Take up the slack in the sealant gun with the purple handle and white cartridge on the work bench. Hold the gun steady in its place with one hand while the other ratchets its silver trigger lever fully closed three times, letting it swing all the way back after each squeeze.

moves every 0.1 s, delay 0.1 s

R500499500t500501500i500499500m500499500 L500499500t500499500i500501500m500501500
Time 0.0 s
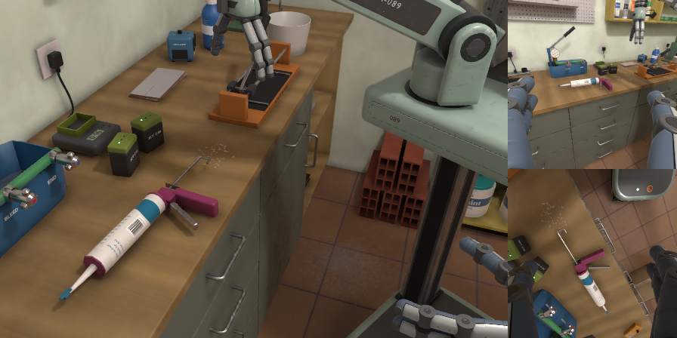C536 R488595477500600500568500427126t500425646i512574647m488574647e511544479 L548600341427507568568504573126t500575645i512426647m488426647e603593322

R497501498t500512500i500488500m500488500 L498501504499500499500t500488500i500512500m500512500
R493504496499499500500 L493503511499499498500t500488500i500512500m500512500
R484510492497497501500t500510499i500490499m500490499 L486507523497498496500t500490500i500510500m500510500
R476515488495495501500t500507499i500490499m500490499 L478511536496497493500t500498501i500501501m500501501
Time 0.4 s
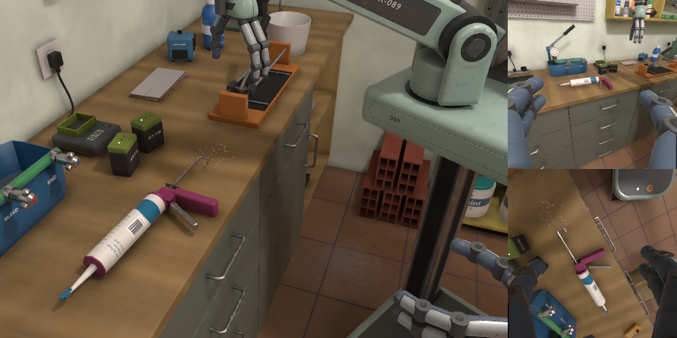C536 R487596476500600500569500427112t500435646i512564647m488564647e510545479 L547601342427508568568504573113t500565646i512436647m488436647e603593323

R469519484494494502500t500506500i500489500m500489500 L472514547494496491500t500487502i500510502m500510502
R466522482493494502500t500506500i500488500m500488500 L469516552493496490500t500500499i500502499m500502499
R464524481493494502500t500506500i500488500m500488500 L468518554493496489500t500501499
R464524481492493502500t500507500i500495500m500495500 L467518554493496489500t500495500i500504500m500504500
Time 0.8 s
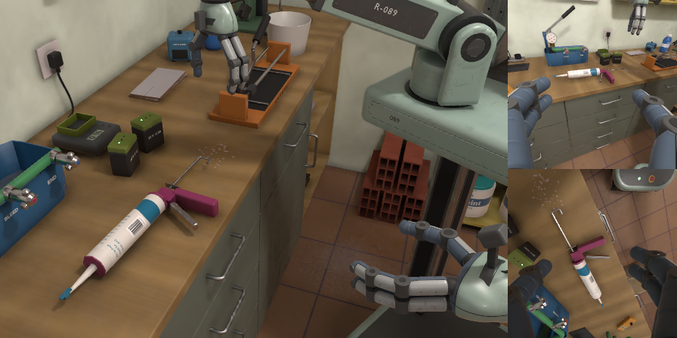C536 R476603470499600492574496433088t500444646i512549647m488549647e502550477 L536607359426521563565501576099t500558647i512443648m488443648e597591338

R464524480492493503500t500508500i500496500m500496500 L467518554493495489500t500478500i500515501m500515501
R465525481492493503500t500509500 L467518554493495489500t500502499i500498500m500498500
R466526480493493503500t500501500i500495500m500495500 L467519554493495489500
R467526480493493502500t500511500i500487499m500487499 L466519554493496490500
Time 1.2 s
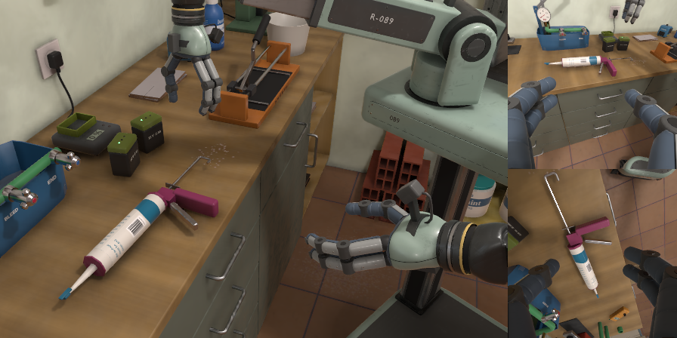C536 R463612463498598483580491440074t500453646i512544647m488544647e491557476 L524614378426536557561499579088t500552647i512447648m488447648e588590358

R467526480493494502500t500503500i500499500m500499500 L466520553493496490500
R467527480493494502500t500508499i500496500m500496500 L466520553493496490500
R468528479492494502500t500498500i500506501m500506501 L466521553493495489500
R469529479492493503500 L466521553493495489500
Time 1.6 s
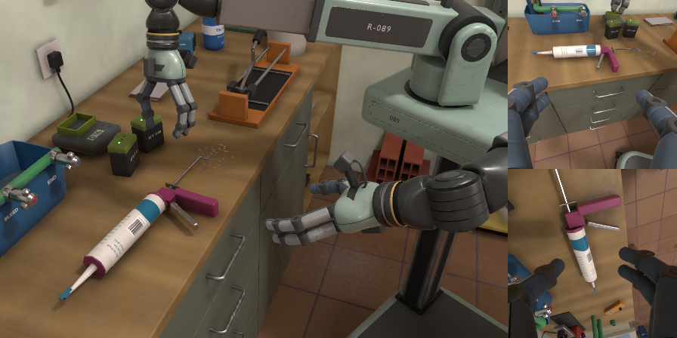C536 R453621456497597475584489447063t500458646i512538646m488538646e479565474 L513621395429549551557498582103t500561646i512441647m488441647e578589377

R471530479493493503500i500504500m500504500 L466522552493496489500
R472531479493493503500 L466522551493496490500
R474532478493494502500 L466524550493496490500
R476534478493494502500 L465525550493495490500
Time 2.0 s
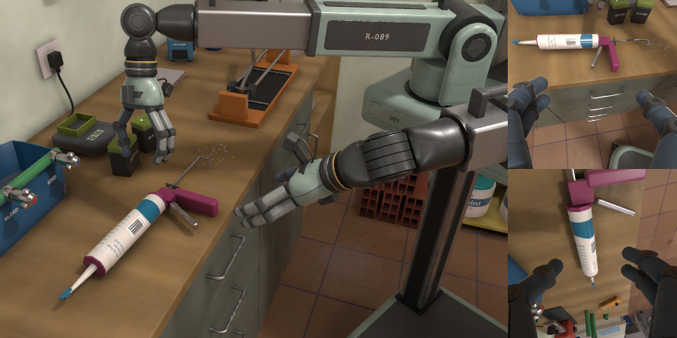C536 R441633448498594465589486456069t500456646i512542647m488542647e469576472 L499630415435563541552498585103t500561645i512441647m488441647e565589395

R480534479493494502500 L464527549493495490500
R485533480493494502500 L464528547493496489500
R491527484495495502500 L466530543493496490500
R495520488496497502500 L468530537494496491500
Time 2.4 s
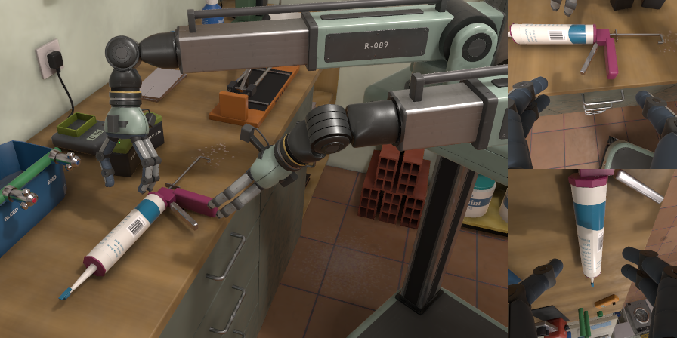C536 R434645440499590457592484464069t500456646i512542647m488542647e460587470 L486641432442575532547499588103t500561645i512441647m488441647e549592412

R499512492498498501500 L475527528495497493500
L482521518497498494500
L490514509498499496500
hold
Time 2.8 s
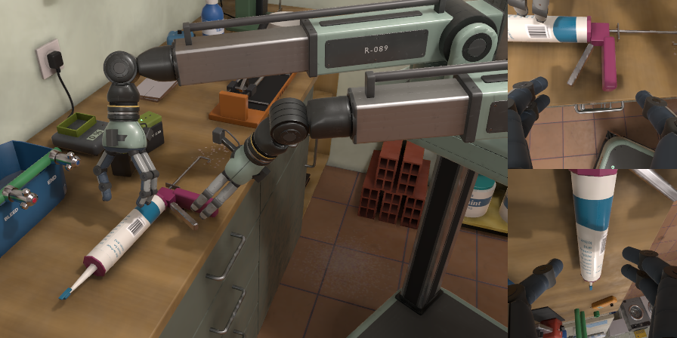C536 R433650438499589455593484467069t500456646i512542647m488542647e459593468 L478649441447581526544500590103t500561645i512441647m488441647e535597425

L499502500
hold
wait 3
L501498499
R501497499 L501497499
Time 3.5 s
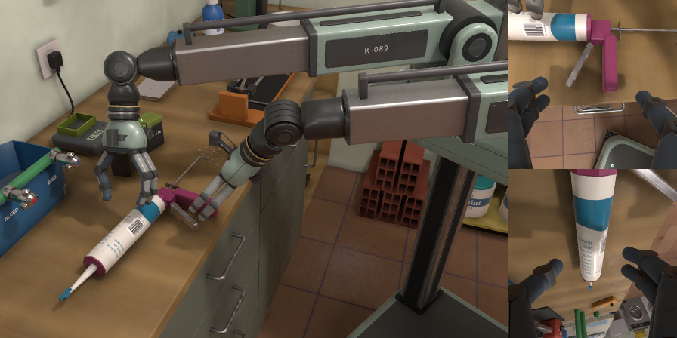C536 R433650438499589455593484467069t500456646i512542647m488542647e459593468 L477652442449582525544500590103t500561645i512441647m488441647e533598426

hold
L501498499
hold
hold
R500507497 L497506501
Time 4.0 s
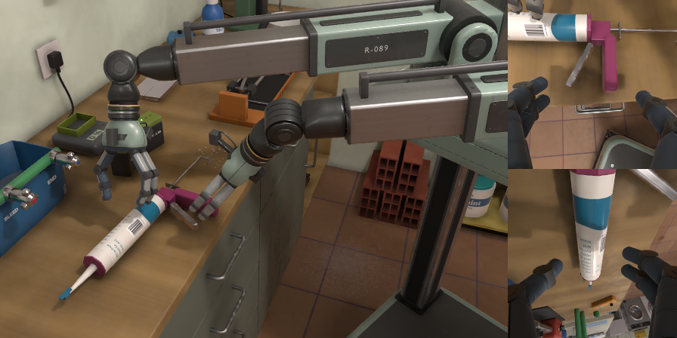C536 R434650438499589455593484467069t500456646i512542647m488542647e459593468 L477651442449582525544500590103t500561645i512441647m488441647e533597426

R499515494 L493513503
R499524489 L488521505500499501500
R498529487499500500500 L485525507
R499531486t500506500i500495500m500495500 L484527507
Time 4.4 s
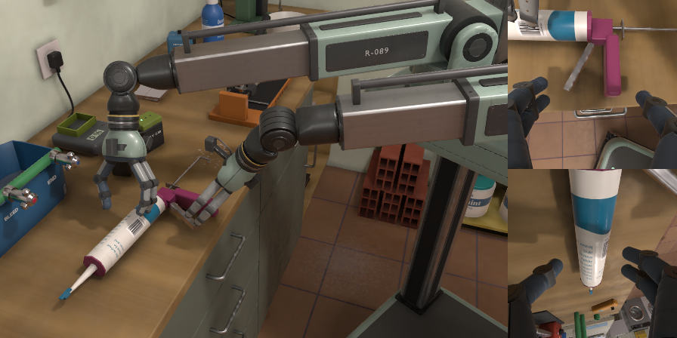C536 R433654436499589455593484467069t500456646i512542647m488542647e458597467 L475655443448582525543500590103t500561645i512441647m488441647e531601426

R499528486t500505500 L485525507
R500522488t500512500i500488500m500488500 L488519505
R500515492t500512500i500488500m500488500 L492514504
R501508496t500512500i500488500m500488500
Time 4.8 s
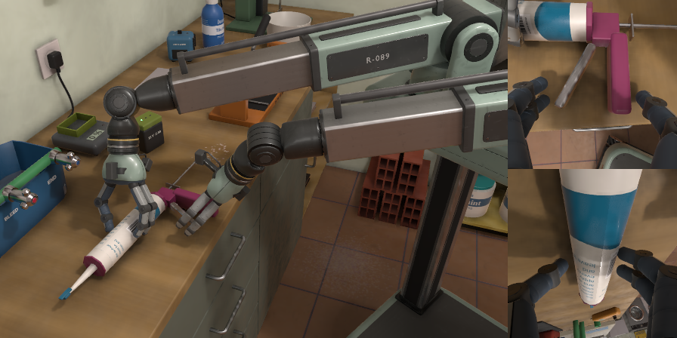C536 R433665431499589454593484467052t500465646i512534647m488534647e458606463 L469665445448582525543500590103t500561645i512441647m488441647e526609429

Rt500504499i500497499m500498499
Rt500513495i500490497m500491497
Rt500524490i500481494m500482494
Rt500527489i500478494m500479494
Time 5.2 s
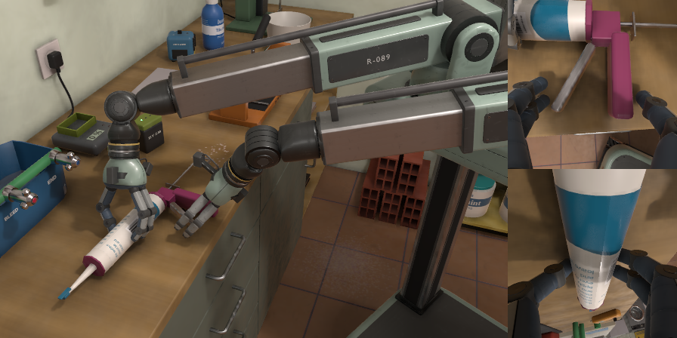C536 R433667430499589454593484467042t500471645i512531646m488530646e458608462 L468666446448582525543500590103t500561645i512441647m488441647e524611429

Rt500529488i500475493m500476493 Lt500496500i500503500m500503500
L500499499t500490501i500505501m500505501
Lt500495500i500503500m500503500
Lt500498500i500503500m500503500
Lt500505499i500503499m500503499
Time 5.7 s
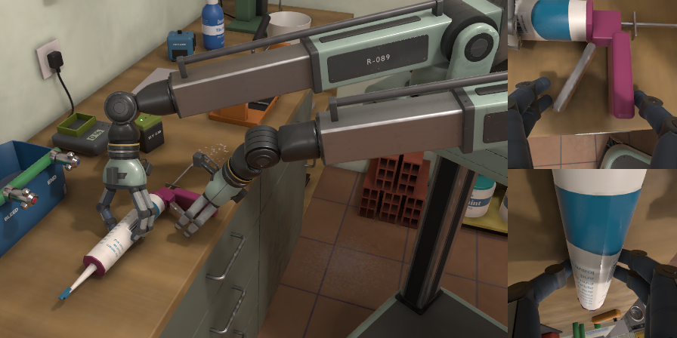C536 R433667430499589454593484467041t500472644i512530646m488529646e458608462 L468666446448582525543500590093t500554646i512444647m488444647e524611429

L501499500i500503499m500503499
Lt500491500i500507500m500507500
Lt500474499i500516500m500516500
Lt500495500i500503500m500503500
L501499500t500489500i500507500m500511500
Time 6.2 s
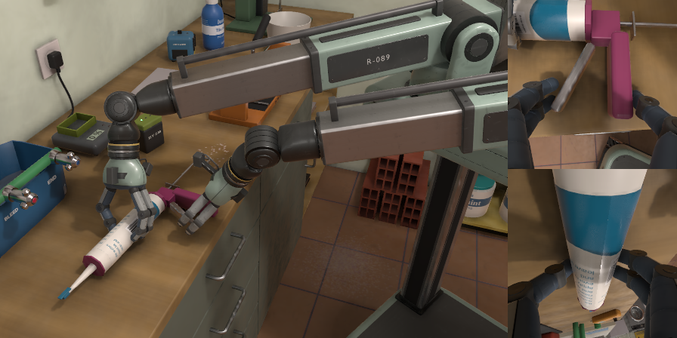C536 R433667430499589454593484467041t500472644i512530646m488529646e458608462 L468666446448582525543500590079t500549646i512456647m488451647e524611429

L501499500500499500500t500478498i500513499m500521499
L503499502500498500500t500469496i500520498m500527498
L503499502500497500500t500470496
L503499502500496500500t500467493i500520496m500525496
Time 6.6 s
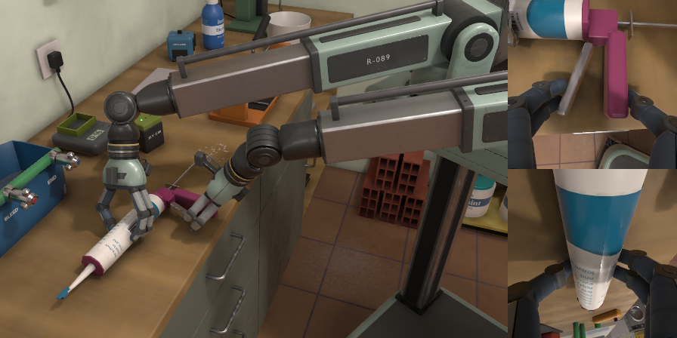C536 R432667430499589454593484467041t500471644i512530646m488529646e457608462 L469666447448582524542500591064t500544646i512466646m488461647e525611430

L502499502t500474495i500515497m500519497
L502498502500497501500t500483497i500507499m500510499
L501498502499497501500t500492499i500502500m500503500
L502498503t500498500i500501500m500501500
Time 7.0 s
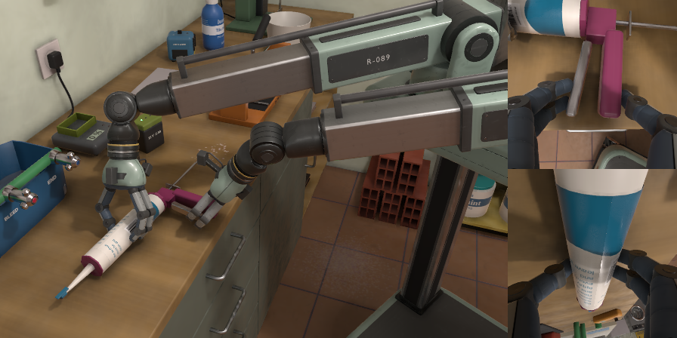C536 R432667430499589454593484466041t500471644i512529646m488529646e457608462 L470666448447582522538500593053t500538645i512470646m488467646e527611432

L502498504500498500500t500496500
L503499504500498500500t500485498i500512498m500514498
R500499499 L504499504500497500500t500473494i500521495m500524495
L504499505t500465489i500527492m500531492
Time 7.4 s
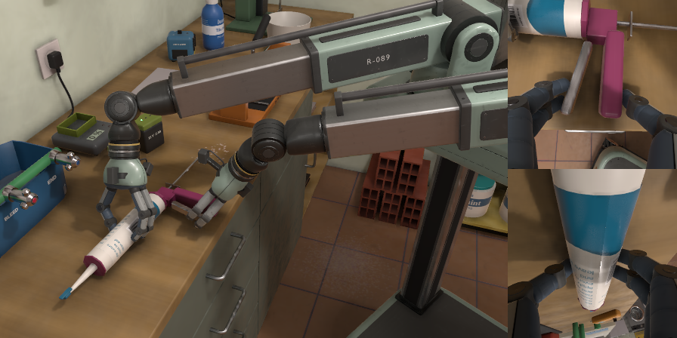C536 R433667430499589454593484467041t500471644i512529646m488529646e458608462 L470666449446582520535501594056t500538646i512467647m488463647e527611434

L503499504500498500500i500525493m500527493
L502498502t500469489i500525492m500523493
hold
hold
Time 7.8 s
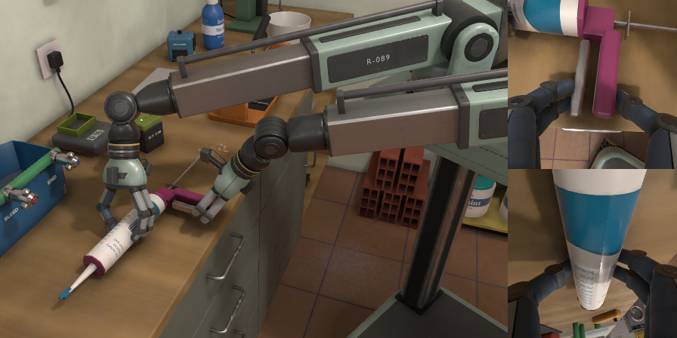C536 R433667430499589454593484467041t500471644i512530646m488529646e458608462 L471667450446582518533501594042t500531644i512473645m488471646e528611436

Lm500524493
hold
Lt500478493i500519495m500518495
L500498498t500492499i500507499m500506499
L499498497500502500500t500501500i500499500m500499500
L499498495t500503500i500497500m500497500
L499499495501503500500t500499499i500501499m500502499
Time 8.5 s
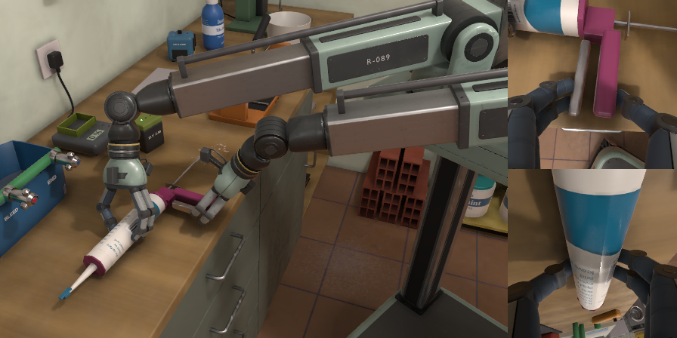C536 R433667430499589454593484467041t500471644i512530646m488529646e458608462 L471666450446582518533501594045t500533645i512472646m488470646e528611436

L499499495501503500500t500498499i500502499m500504499
L499499495500503500500t500505500i500493500m500497500
L498499495500503500500t500508500i500488500m500494500
L498499495500503500500t500507500i500489499m500496499
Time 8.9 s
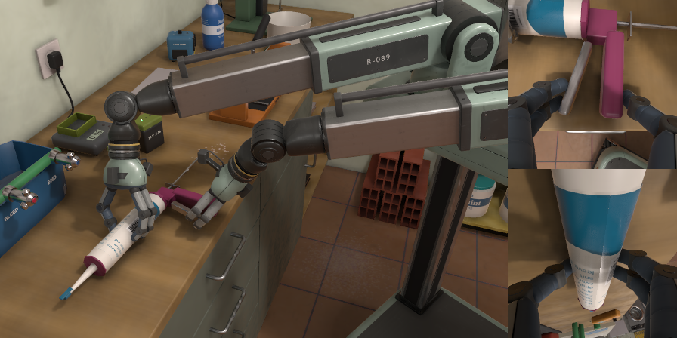C536 R433667430500589454593484467041t500472644i512530646m488529646e458608462 L470666448446582521537501593065t500542645i512463646m488458647e527611433

L498499494500503499500t500510500i500488499m500495499
L499499494500503499500t500508500i500492500m500495499
L499499494500503499500t500505500m500495499
L499499495501502500500t500503500i500496500m500495500
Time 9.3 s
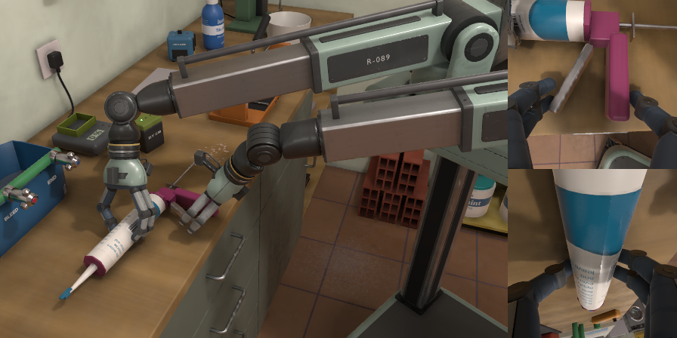C536 R433667430500589454593484467041t500472644i512530646m488529646e458608462 L468666447447582523541501591088t500553645i512449646m488447646e525610431

Li500497500m500497500
L499499498500501500500m500499501
Lm500501500
L500499499500500500500t500494500i500506500m500507500
